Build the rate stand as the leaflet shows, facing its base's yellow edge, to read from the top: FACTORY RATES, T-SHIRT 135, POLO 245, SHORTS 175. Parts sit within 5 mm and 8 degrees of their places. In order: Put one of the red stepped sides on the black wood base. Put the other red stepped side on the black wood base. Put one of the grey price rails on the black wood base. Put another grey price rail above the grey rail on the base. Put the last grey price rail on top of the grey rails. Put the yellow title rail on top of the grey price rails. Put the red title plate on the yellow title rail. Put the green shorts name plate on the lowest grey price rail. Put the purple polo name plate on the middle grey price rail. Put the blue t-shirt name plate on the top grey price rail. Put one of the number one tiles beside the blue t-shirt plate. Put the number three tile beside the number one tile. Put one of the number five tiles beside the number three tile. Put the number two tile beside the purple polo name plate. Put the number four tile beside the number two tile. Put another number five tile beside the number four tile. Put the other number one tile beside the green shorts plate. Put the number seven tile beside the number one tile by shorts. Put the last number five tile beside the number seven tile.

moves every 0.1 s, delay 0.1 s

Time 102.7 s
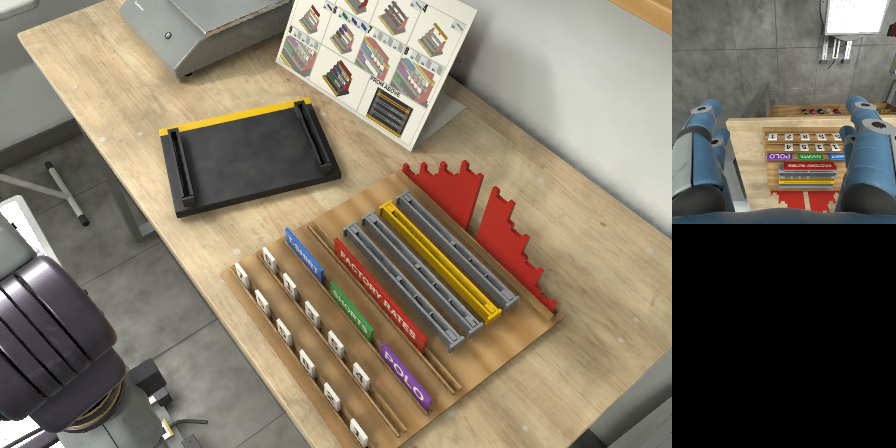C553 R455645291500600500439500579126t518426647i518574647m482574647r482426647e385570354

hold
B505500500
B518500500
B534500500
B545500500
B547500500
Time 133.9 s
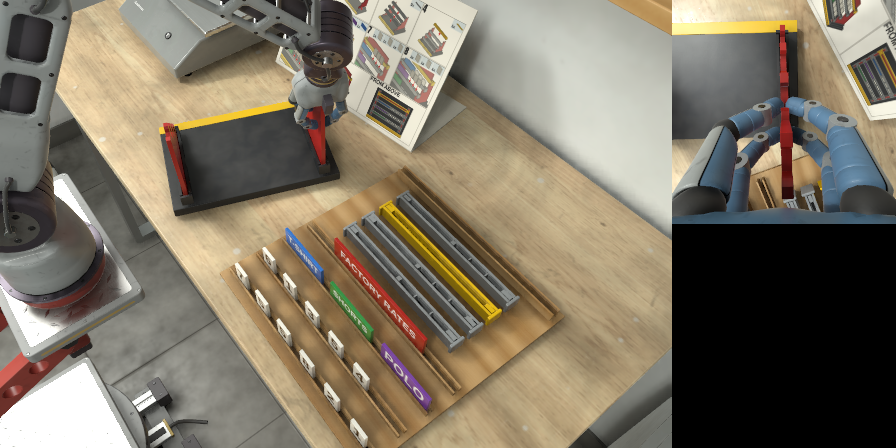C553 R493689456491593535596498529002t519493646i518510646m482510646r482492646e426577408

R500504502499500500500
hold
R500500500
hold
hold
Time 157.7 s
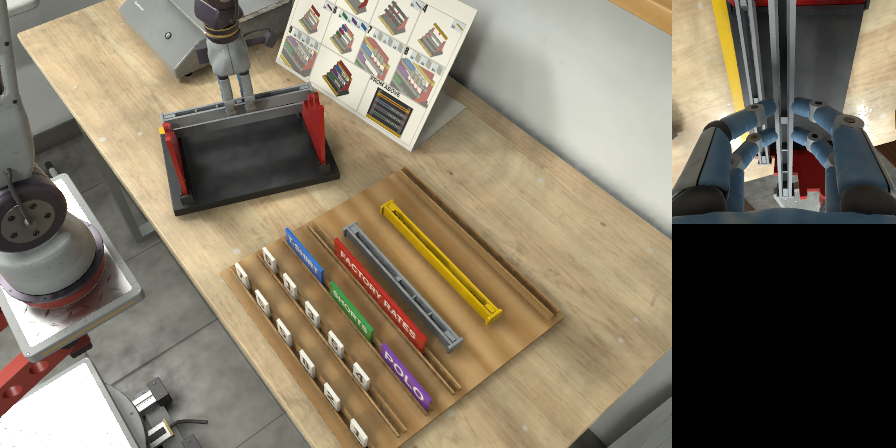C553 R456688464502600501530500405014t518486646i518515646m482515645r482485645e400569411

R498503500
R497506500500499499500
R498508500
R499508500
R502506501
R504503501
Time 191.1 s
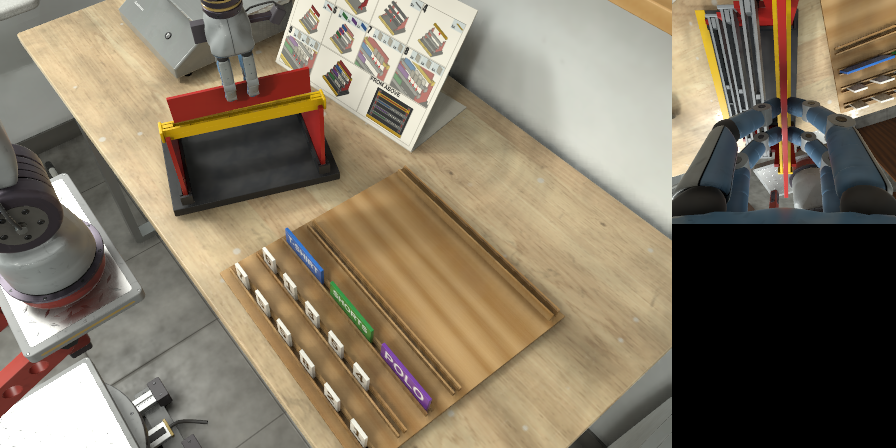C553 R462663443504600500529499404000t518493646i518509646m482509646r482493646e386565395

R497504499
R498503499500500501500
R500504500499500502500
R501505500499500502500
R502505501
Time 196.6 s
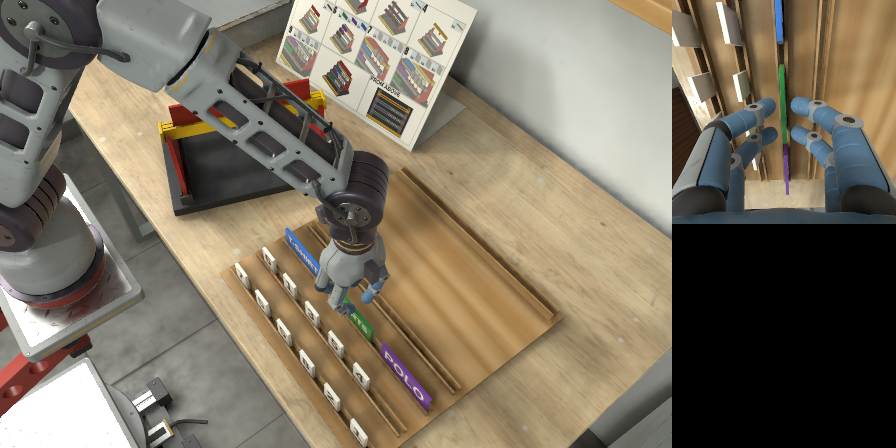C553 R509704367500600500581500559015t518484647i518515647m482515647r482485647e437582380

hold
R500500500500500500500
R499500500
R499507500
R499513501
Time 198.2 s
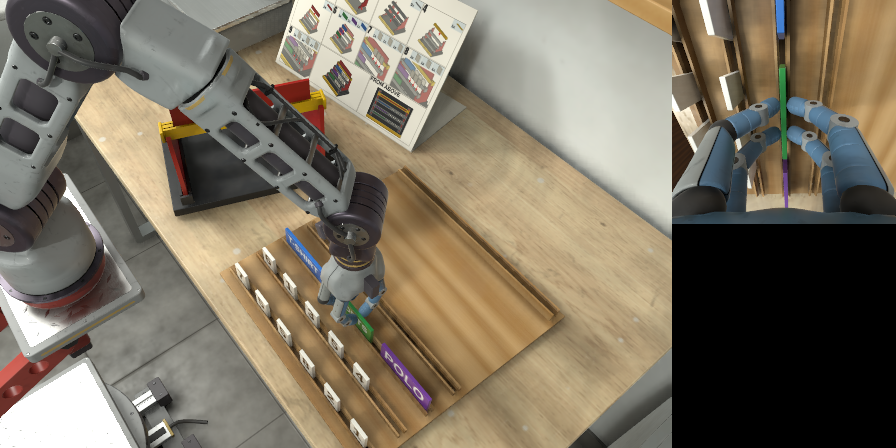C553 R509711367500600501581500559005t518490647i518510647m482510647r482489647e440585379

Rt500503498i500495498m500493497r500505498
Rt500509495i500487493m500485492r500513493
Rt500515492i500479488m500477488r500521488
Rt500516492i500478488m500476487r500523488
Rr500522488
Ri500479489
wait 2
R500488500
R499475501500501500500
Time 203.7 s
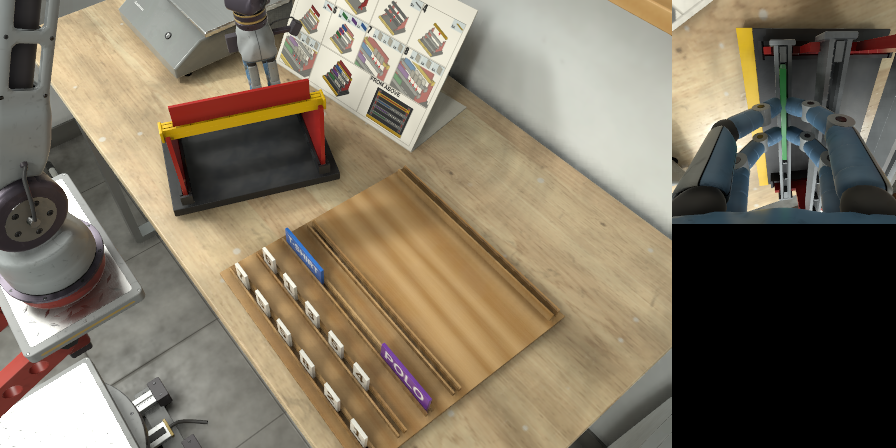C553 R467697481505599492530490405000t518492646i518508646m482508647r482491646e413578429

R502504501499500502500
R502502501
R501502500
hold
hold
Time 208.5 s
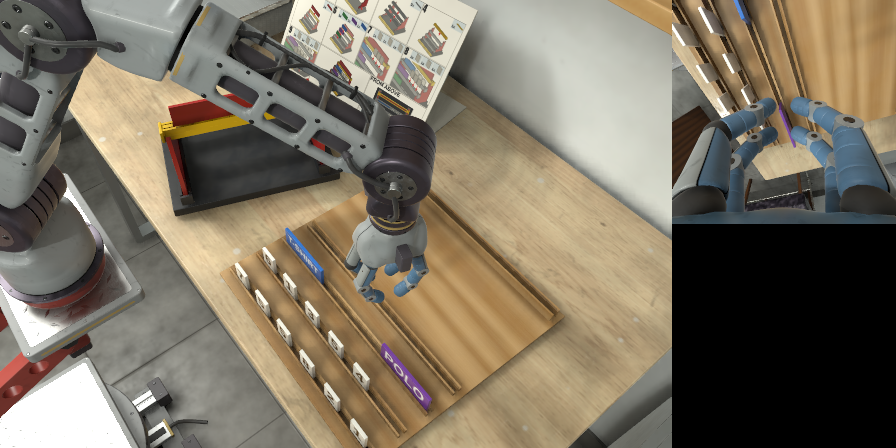C553 R522685356500600499593500538015t518485646i518515646m482515647r482485646e439585375

R517534462500484500500
R514535467500486500500
R510532477500491500500
R506526487500496499500
R502515495
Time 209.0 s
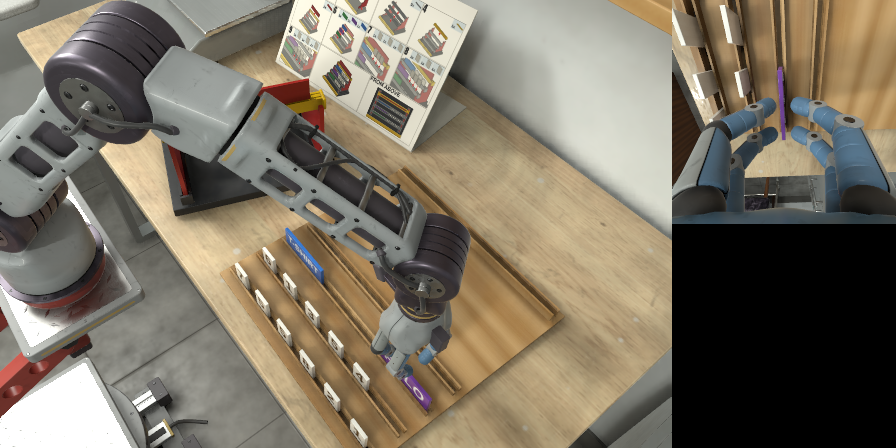C553 R529701340499600500581501558015t518485646i518515646m482515647r482485646e449595367

hold
hold
hold
R499507501
R498513502
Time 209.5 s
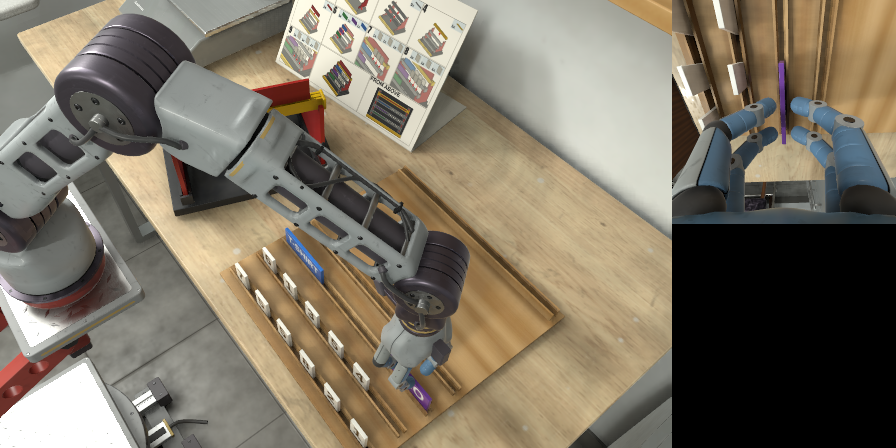C553 R529705339500600500581500559015t518485646i518515646m482515647r482485646e451597365

R498515501
R499512500
R500508500
hold
hold
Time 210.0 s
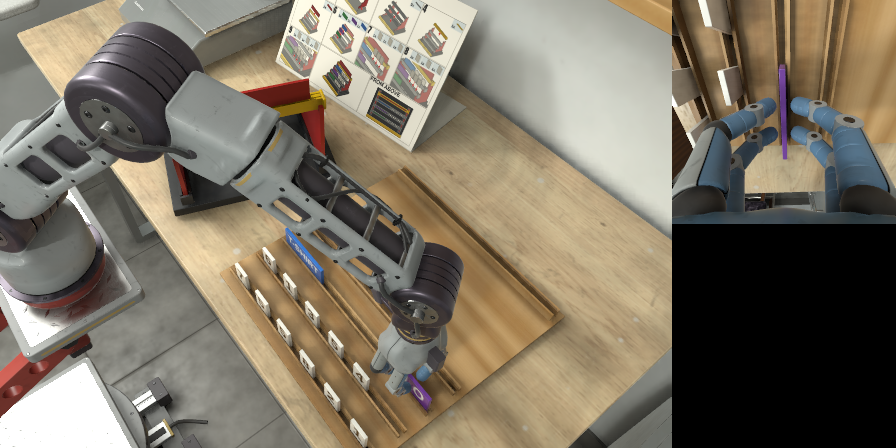C553 R529711339500600500581500559015t518485646i518515646m482515647r482485646e452598365

Rt500501500i500499500m500498500r500501500
Rt500505500i500496500m500495500r500505500
Rm500495500
Rt500505500i500496500m500494500r500505500
Rt500505500i500495500m500494500r500505500
Rt500505500m500494500r500505500
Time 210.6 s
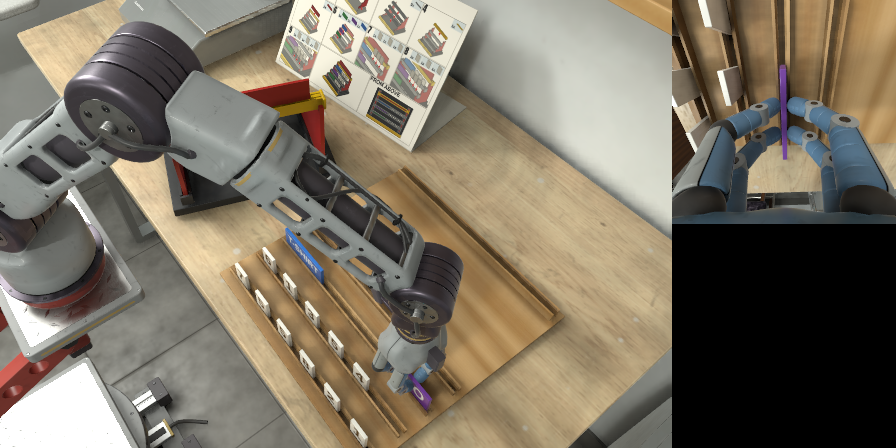C553 R529711339500600500581500559004t518491647i518511647m482510647r482490647e452598365

Rt500501500i500499500m500497499r500501500
Rt500506497i500491496m500489495r500509496
Rt500512493i500483491m500481489r500518490
Rt500516491i500478488m500475486r500523487
Rm500476487
hold
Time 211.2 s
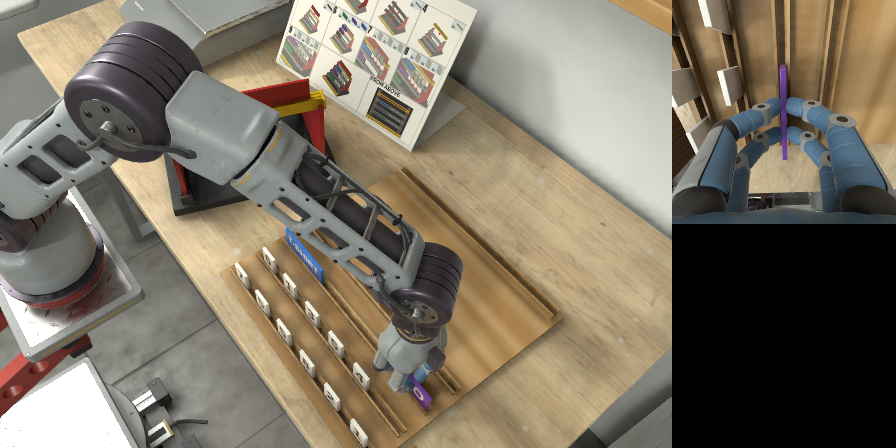C553 R529711339500600500581500559000t518492646i518509646m482508647r482492646e452598365

hold
R500489501
R499478503
R495469512500504500500
R490466523500510500500
R486463532500514500500
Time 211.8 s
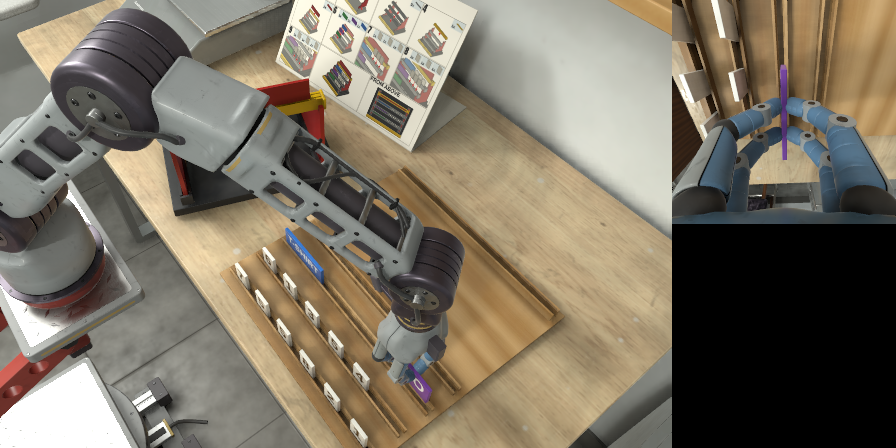C553 R527701343500600500583500555000t518492646i518509646m482508647r482492646e447592369

R484464536500516500500
R483465539499517500500
R482465540499517499500
R481467541500517499500
R481468541500517500500
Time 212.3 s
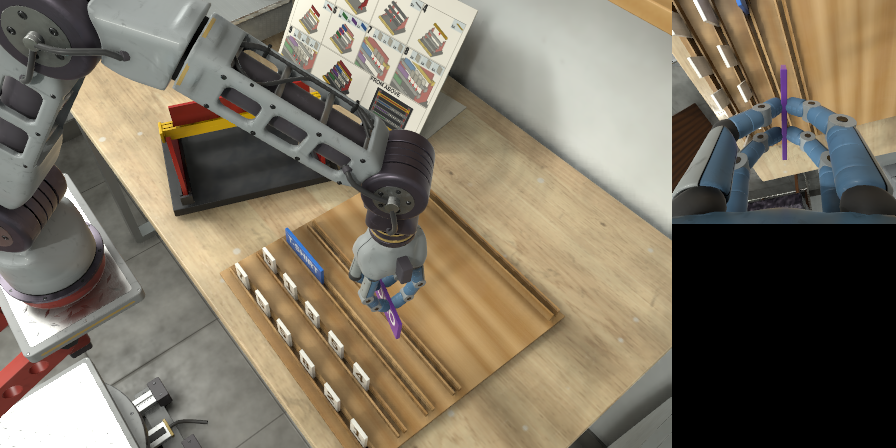C553 R518682363502600498596499528000t518492646i518509646m482508647r482492646e431579381

R482470542500517500500
R482470542500517499500
R481471543500518499500
R480472544501518499500
R480474545501517499500
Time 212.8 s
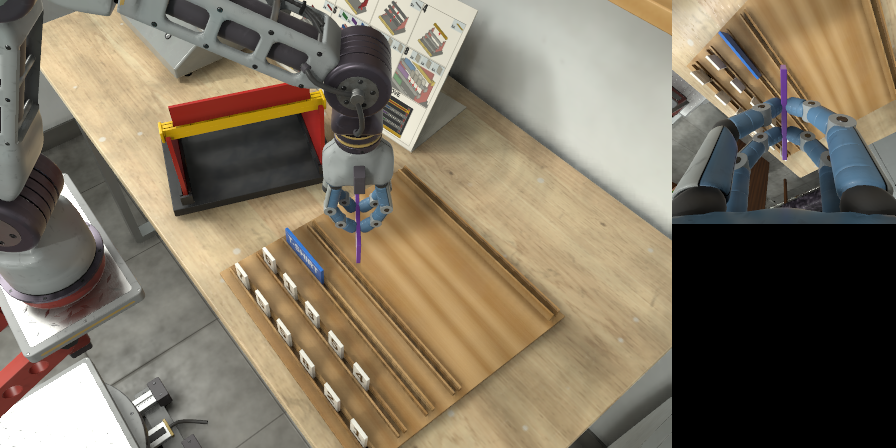C553 R508665386503600497600497495000t518492646i518509646m482508647r482492646e415571390

R480474545500517499500
R480476545500517500500
R480477545501517499500
R480479547501517499500
R479481548500517499500
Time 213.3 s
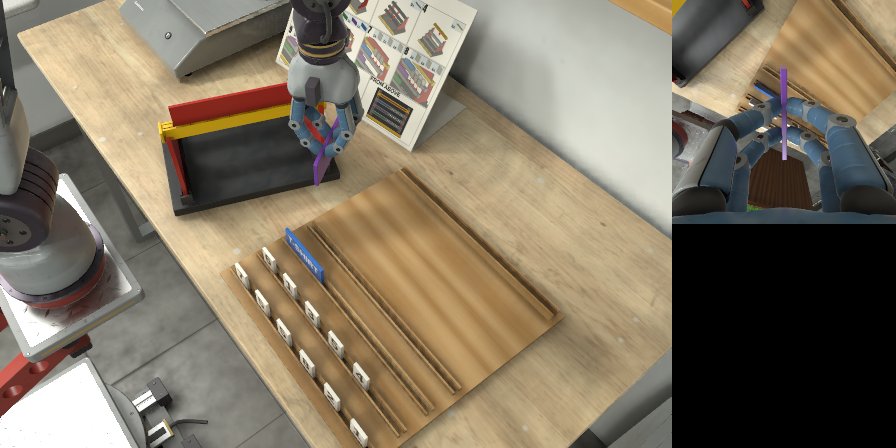C553 R497652411505600496593494464000t518492646i518509646m482508647r482492646e403568396

R479484548500518499500
R478486548501518499500
R478489549501517499500
R478494550501517499500
R478500551501517499500
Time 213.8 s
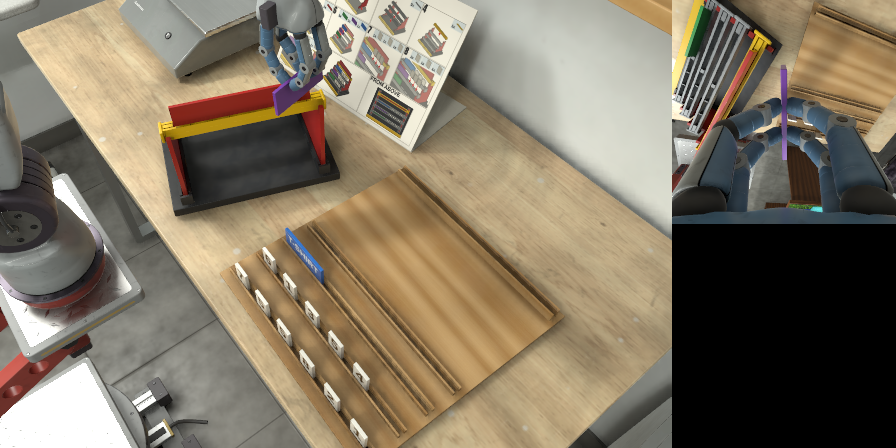C553 R485645437505600495577492436000t518492646i518509646m482508647r482492646e398567400

R478508549501517499500
R479518546501518498500
R481527542501518498500
R485537535501517498500
R488545527501517499500
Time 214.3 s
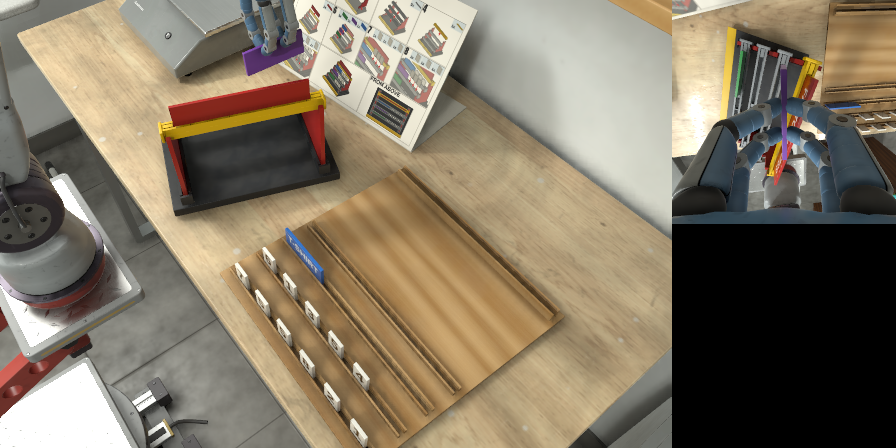C553 R474653462507600493552491415000t518492646i518509646m482508647r482492646e400568408

R492549519502516499500
R495550512502514498500
R497542505501510499500
R498531502500505499500
R499517500500502500500
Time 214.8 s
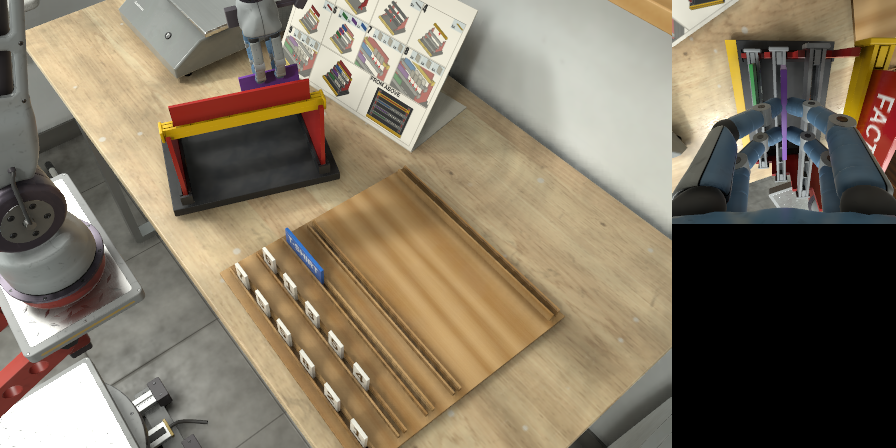C553 R471678469507599493530491405000t518492646i518509646m482508647r482492646e406572416

hold
hold
hold
hold
R500504501500499499500
R500507502500498498500
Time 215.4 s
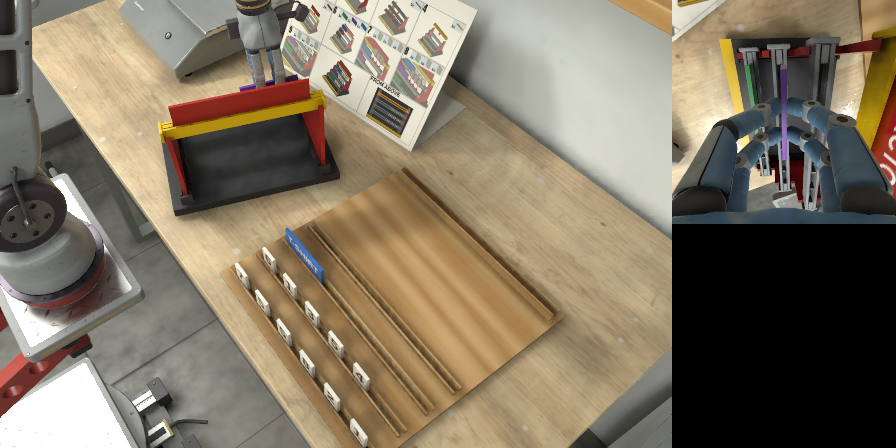C553 R471681469507599493529491405000t518492646i518509646m482508647r482492646e407572417

R500509502
R500508501
R498505500
R496502499
R498503499500500502500
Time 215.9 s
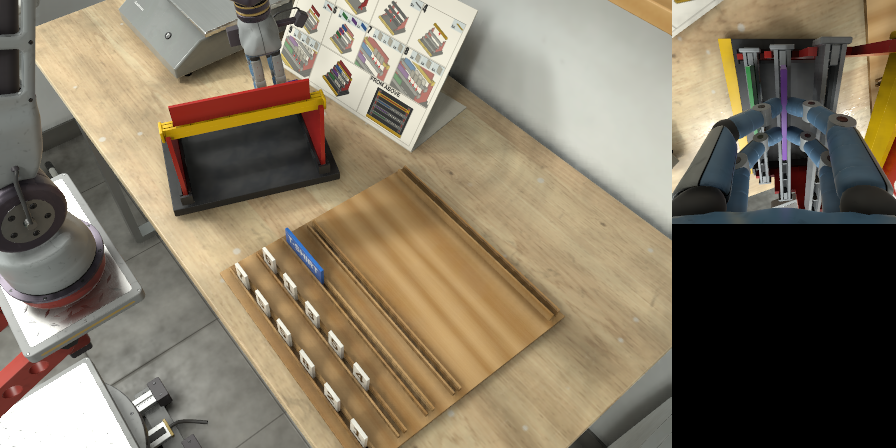C553 R470684470509599493530491405000t518492646i518509646m482508647r482492646e407572418

R501505500499500503500
R503506501499500503500
R503505501499500503500
R502504501
R501503501
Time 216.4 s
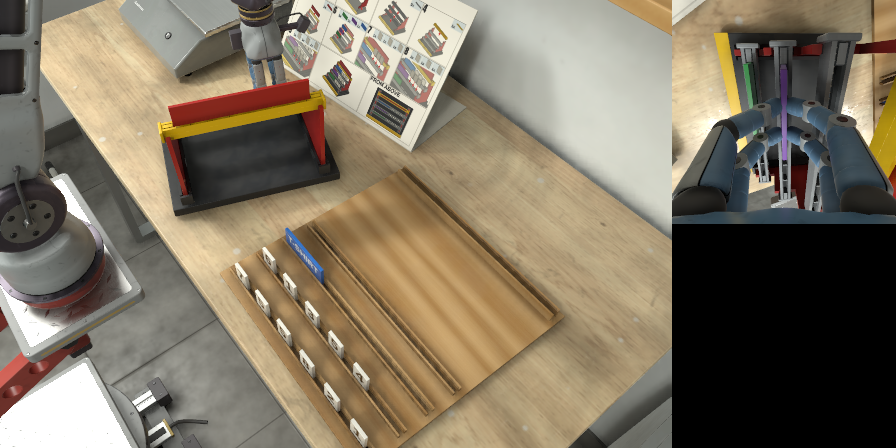C553 R471687470504600492531491405000t518492646i518509646m482508647r482492646e410574420

R501502500
hold
hold
Rt500511495i500484492m500482491r500517492
Rt500504499i500494498m500494498r500506498
Rt500499500i500501500m500501500r500499500
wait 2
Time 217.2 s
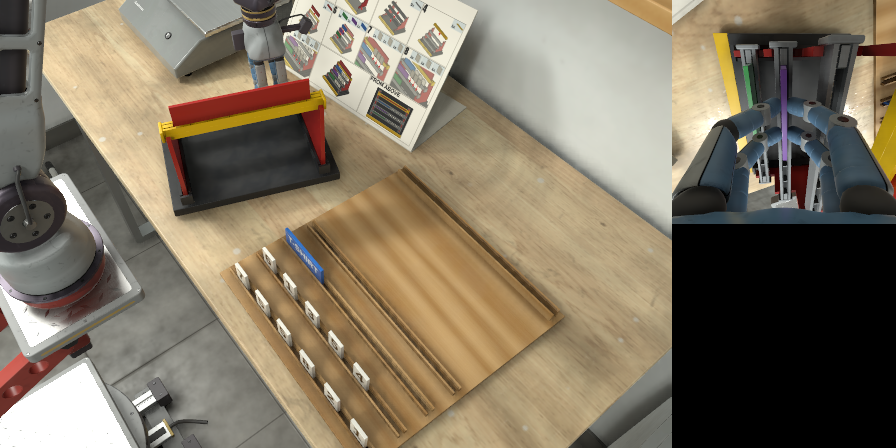C553 R471687470504600492531491405004t518491646i518511646m482510647r482490646e411574421

Rt500499500i500500499m500500499r500499500
Rt500497500i500503500m500502500r500497500
Rt500497500i500503500m500503500
hold
Rt500499500m500503500
R500498500t500498500r500498500
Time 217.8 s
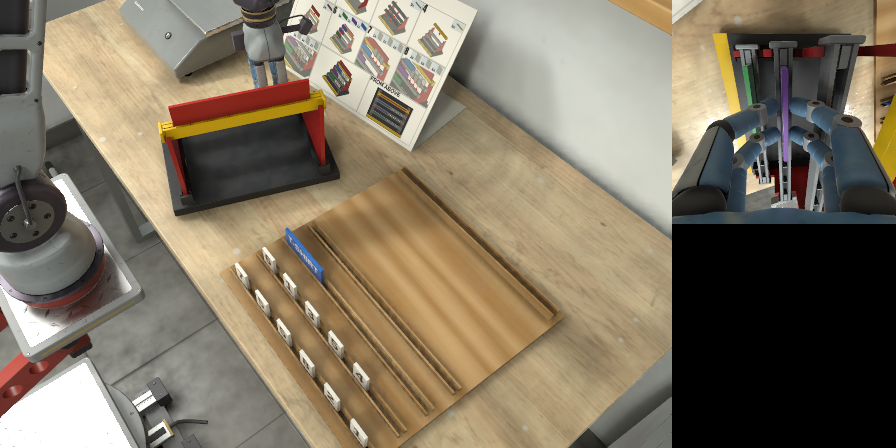C553 R471688470504600492531491405010t518487646i518513646m482513647r482487646e411574421

R500488500500499501500t500497500i500502500m500502499r500497500
R500477500500497501500
R500465498500492501500m500501500
R501458496500486501500
R502457493500483502500
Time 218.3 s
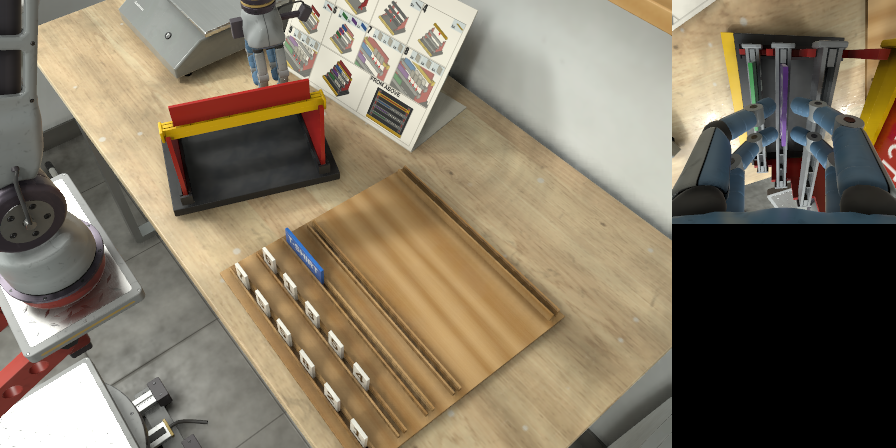C553 R471679470504600492536491407015t518485646i518515646m482515646r482485646e408572417

R502460490500482502500
R503463485500481502500
R505467479500481502500
R507474472500481502500
R508481467500481502500
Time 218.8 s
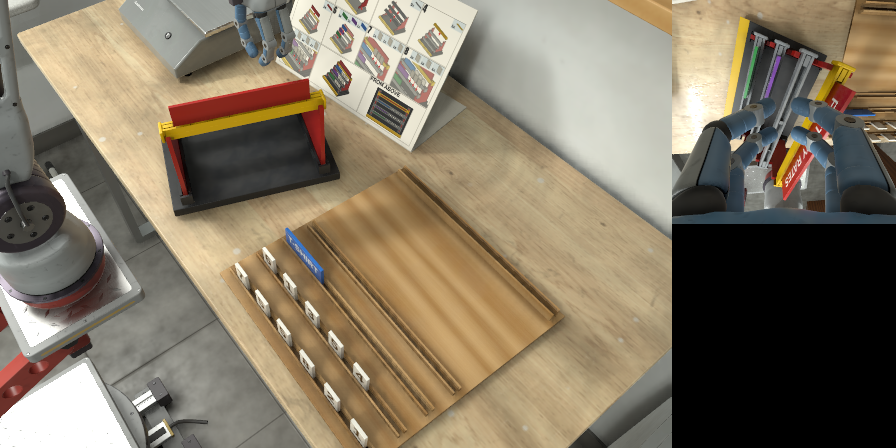C553 R473656461503600494568493427015t518484646i518515646m482515647r482485646e400568407

R509491463500481502500
R509499461500481502500
R509506461500481501500
R509511462500481501500
R508515463500481501500
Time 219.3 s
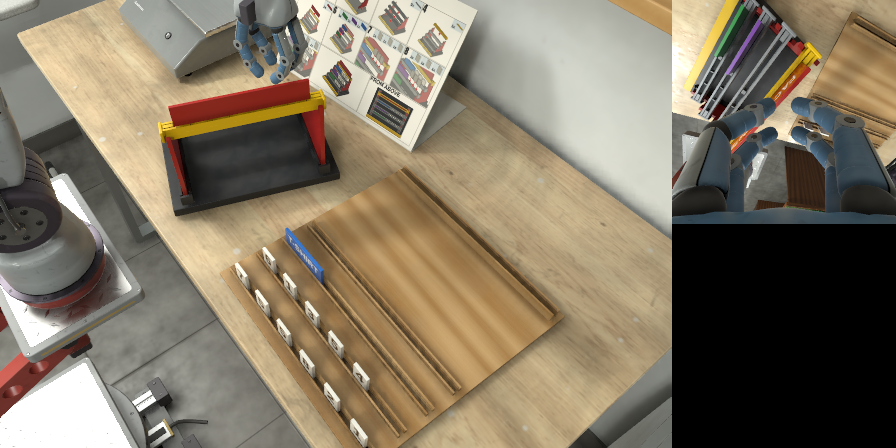C553 R477654441502600495589496456015t518484646i518515646m482515647r482485646e396567400

R508518464500481501500
R508521466500481501500
R508523467500481501500
R507524468500481501500
R506525469500481501500
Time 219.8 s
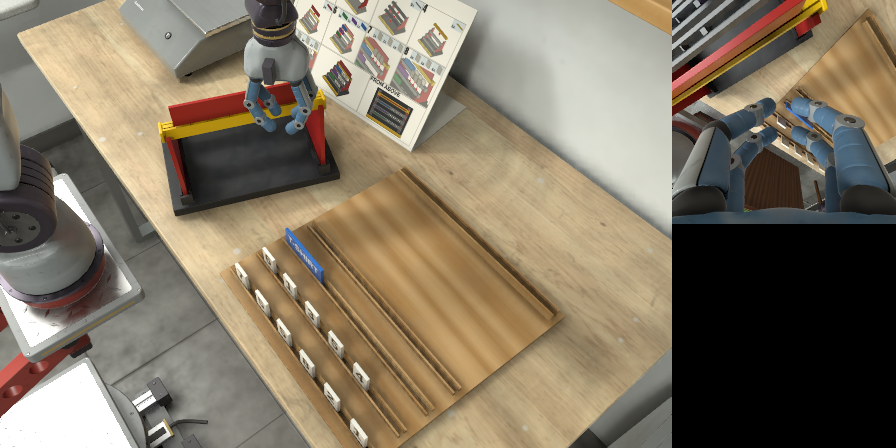C553 R482665422501600497599499490015t518484646i518515646m482515647r482484646e399567397

R506527470500481501500
R507528471500481500500
R506530472501481500500
R506530474501482501500
R506532475500482501500
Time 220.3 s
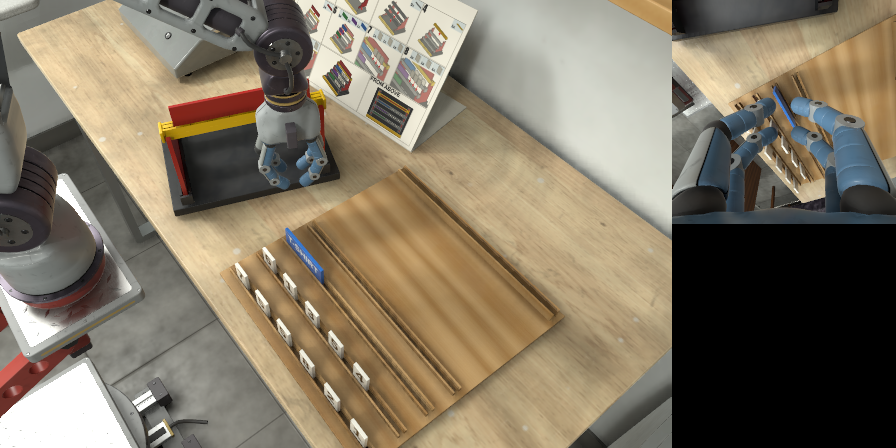C553 R485680407500600499597500525015t518484646i518515646m482515647r482484646e407568394

R505533477500481500500
R504535479501481500500
R504535483501482500500
R502532488500487500500
R501526493500492500500
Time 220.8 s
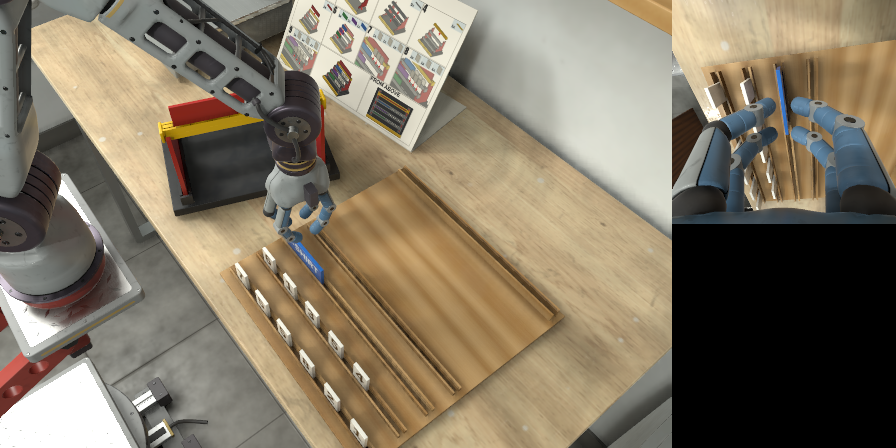C553 R488699396500600500583500555015t518484646i518515646m482515647r482484646e420573392

R501516497
hold
R500500500
hold
R500501500
R500507501
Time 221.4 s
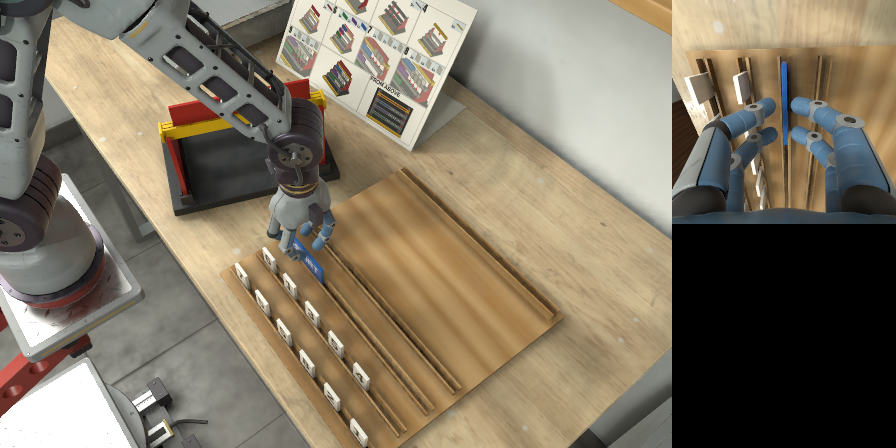C553 R488704394500600500581500559015t518484646i518515646m482515647r482484646e423574392

R500513502
R500514502500500499500
R500512501
R499508500
hold
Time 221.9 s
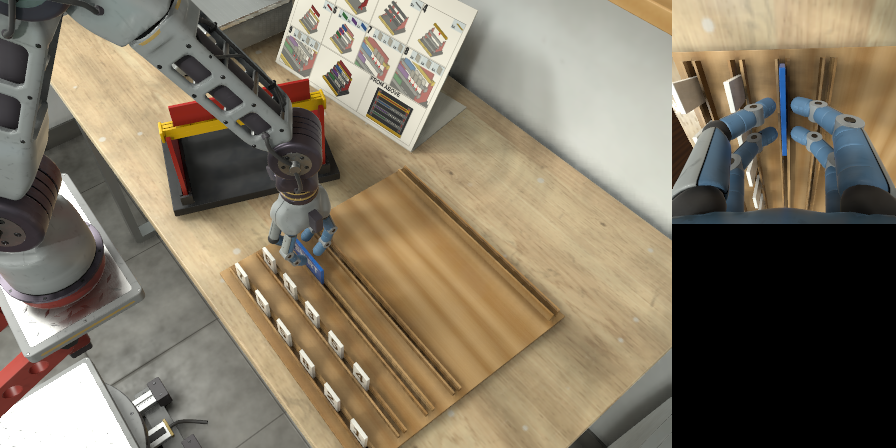C553 R488710395501600500581499559015t518484646i518515646m482515647r482484646e427576392

hold
Rt500501500m500498500r500501500
Rt500504500i500496500m500495500r500504500
Rt500504500
Rt500504500m500495500r500504500
Rt500504500i500496500m500495500r500505500
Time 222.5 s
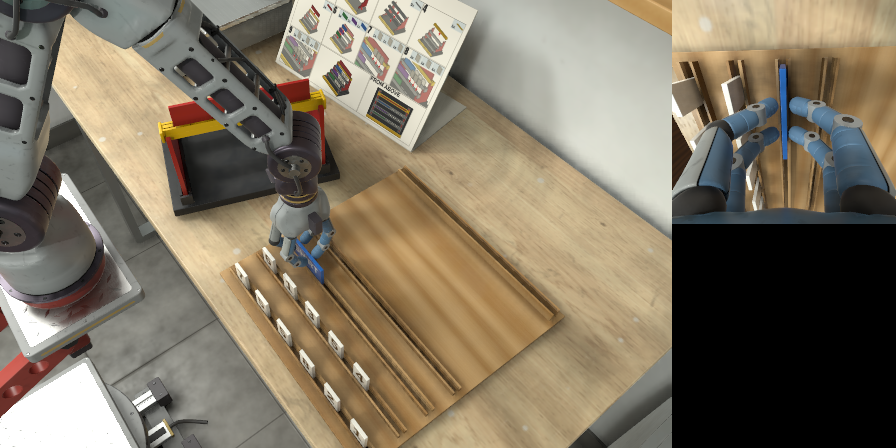C553 R488711395501600500581499559009t518488646i518512646m482511647r482488646e427576392

Rt500504500i500496500m500495500
Rt500505500m500499500r500505500
Rt500502499i500497499m500495498r500504498
Rt500508496i500488495m500486493r500512494
Rt500513493i500480490m500477488r500520490
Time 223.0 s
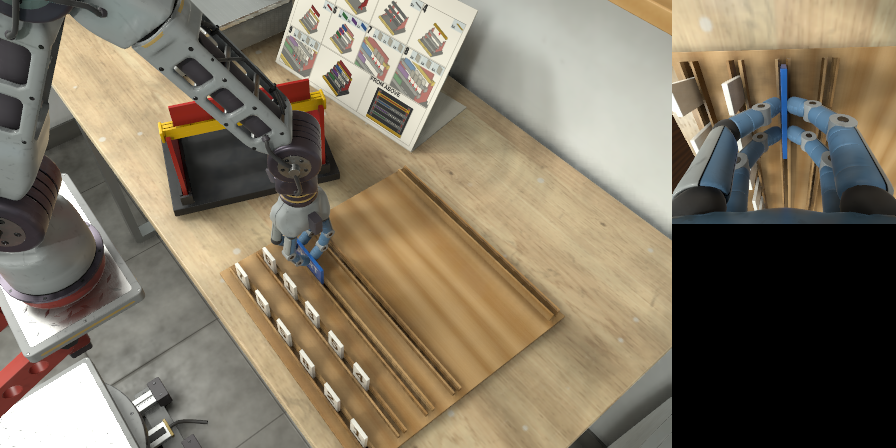C553 R488711395501600500581499559003t518491647i518510647m482510647r482491647e427576392

Rt500515492i500478488m500476487r500522488
Ri500479489
hold
hold
R500488500
R500476501500502500500
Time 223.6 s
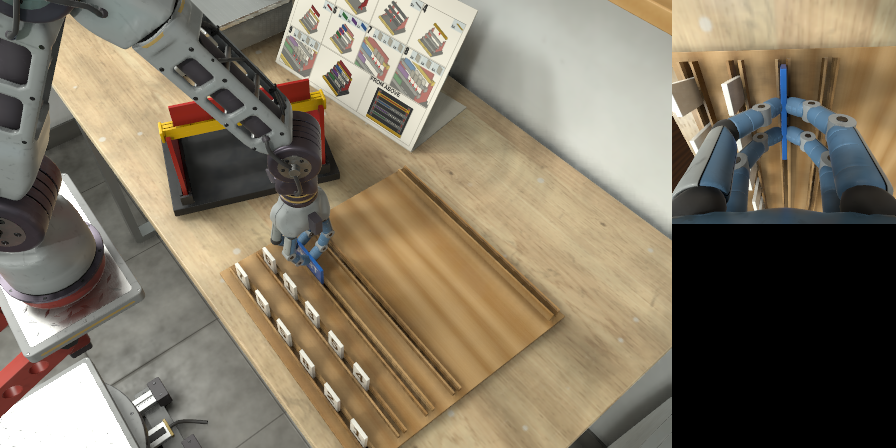C553 R488710395501600500581499559000t518492646i518509646m482508646r482492646e425575392

R499467505499508500500
R499463509499514500500
R498461512499518499500
R497463514500519499500
R496465517500519499500
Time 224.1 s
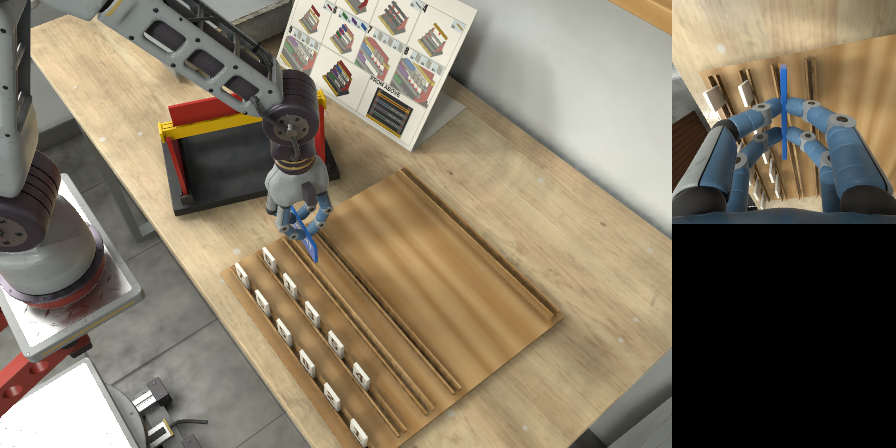C553 R487692399502600499592499540000t518492646i518509646m482508646r482492646e411570393

R496465519500519500500
R496466520500519500500
R496467521500519499500
R495468522499519499500
R495468523500519499500
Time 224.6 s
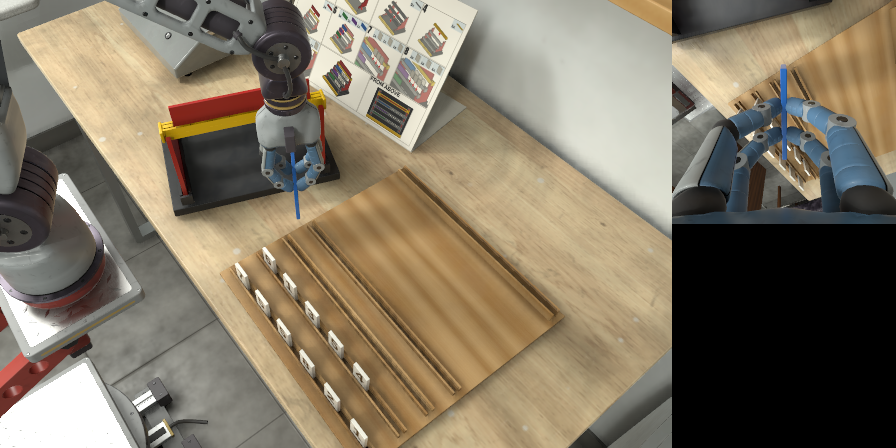C553 R485675408503600498600498509000t518492646i518509646m482508646r482492646e402567395

R495469524500519499500
R494469525500519499500
R494471526500519499500
R494472527500519499500
R494473528500519499500
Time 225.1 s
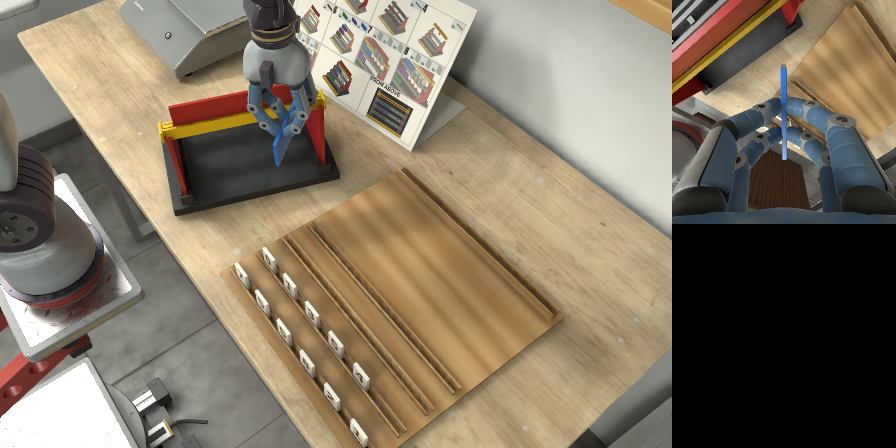C553 R482656423504600496595495470000t518492646i518509646m482508646r482492646e394566396

R494474530501519498500
R493477531501519498500
R493480533500519499500
R493486535500519499500
R492493536501519498500
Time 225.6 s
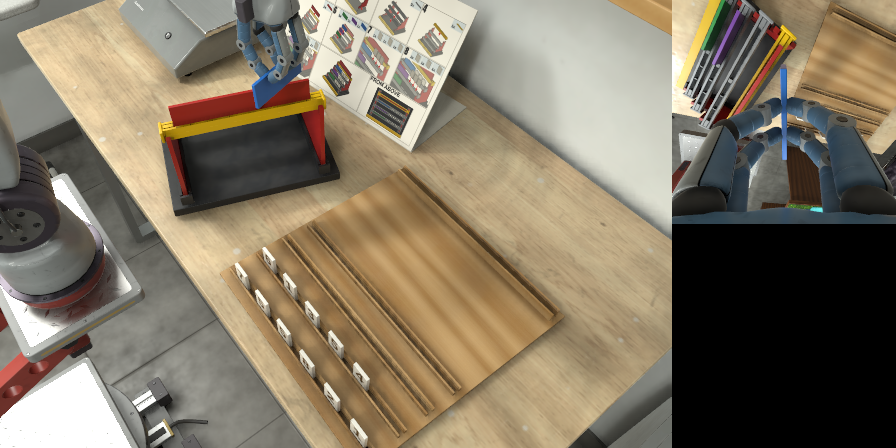C553 R478644440505600494579492439000t518492646i518509646m482508646r482492646e393566399

R492505535501519498500
R493517532501519498500
R495528524501518499500
R496533516501518498500
R498538511501519498500
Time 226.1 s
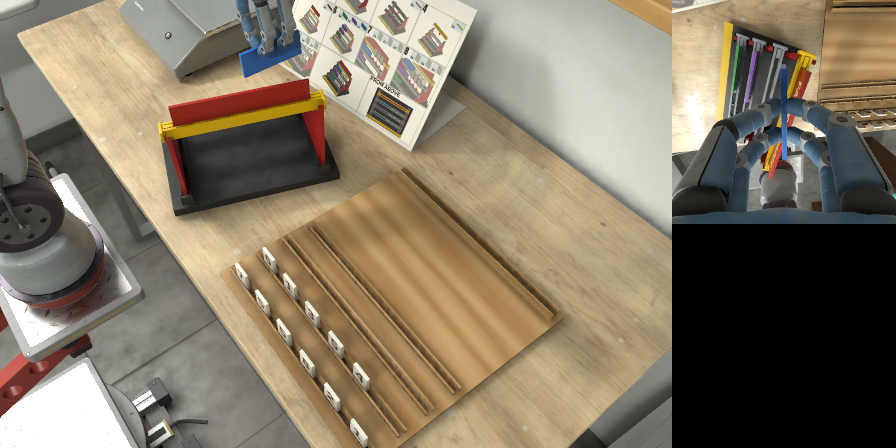C553 R474651456506600493552491415000t518492646i518509646m482508646r482492646e398567405

R497539507501518498500
R499536503501513499500
R499529502501509499500
R500517501
hold
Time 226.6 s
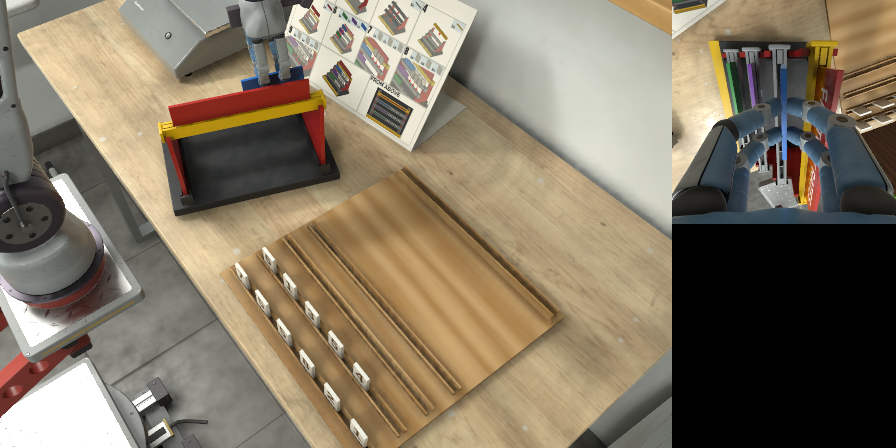C553 R474670459507599493529491405000t518492646i518509646m482508646r482492646e402569409

hold
hold
R500503501500499499500
R500506501
R500508501
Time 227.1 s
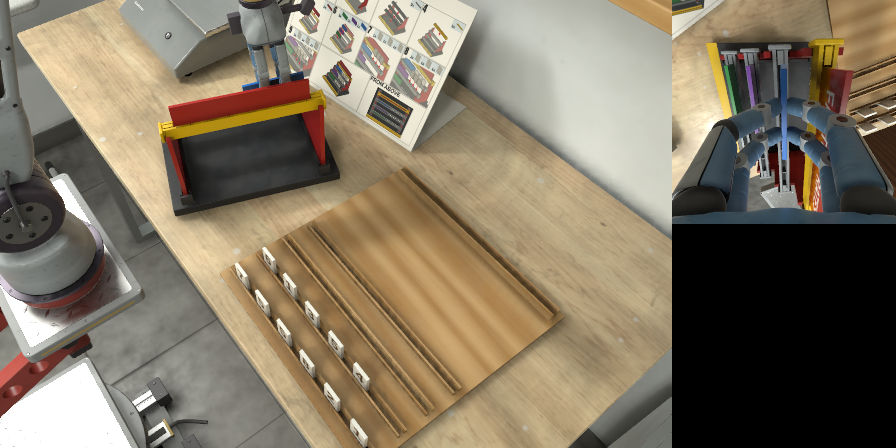C553 R474671459508599493530491405000t518492646i518509646m482508646r482492646e402569409

R499508501
R498506500
R497503499
R498503499500500501500
R500504500499500503500
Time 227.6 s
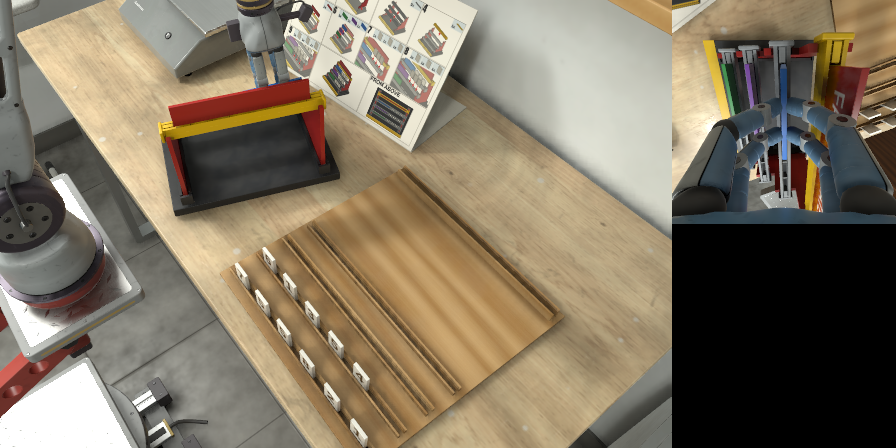C553 R473674459508599493530491405000t518492646i518509646m482508646r482492646e403569410

R503505501499500504500
R503506501499500503500
R502505500
R501503500
hold
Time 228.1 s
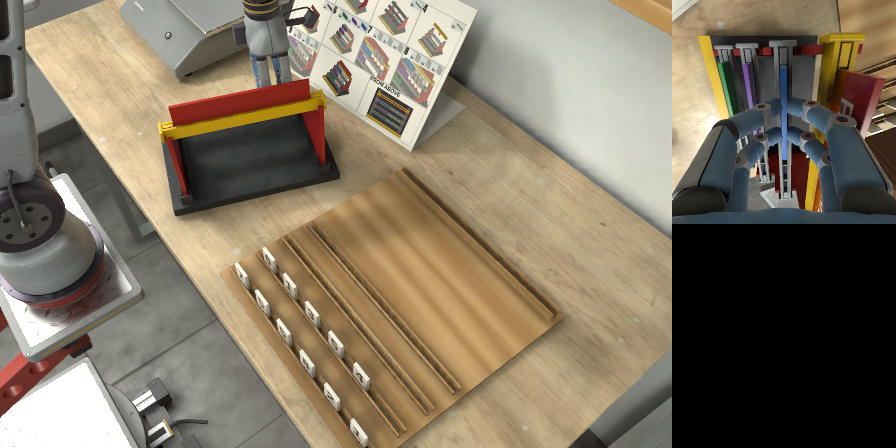C553 R474677459504600492530491405000t518492646i518509646m482508646r482492646e406571412

hold
Rt500511495i500484492m500483492r500516493
Rt500504499i500494498m500494498r500506498
Rt500499500i500501500m500501500r500499500
R500501500
Rt500499499
Ri500500499m500500499r500499500
Rt500497500i500503500m500503500r500497500
Ri500503500m500503500
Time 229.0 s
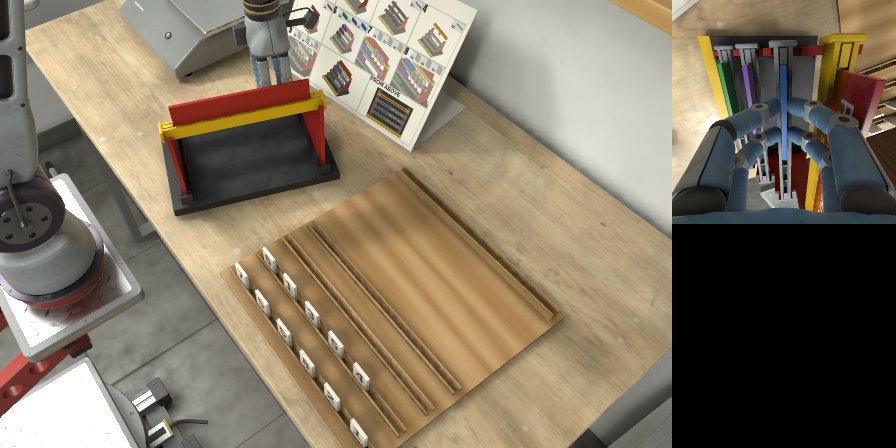C553 R474677459504600492530491405005t518490646i518511646m482510646r482489646e406571412

R500500500
hold
R500498500t500499500i500501500m500501500r500499500
R500488500500499501500t500498500i500502500m500502500r500498500
R500477499500497501500t500498500m500502500r500498500
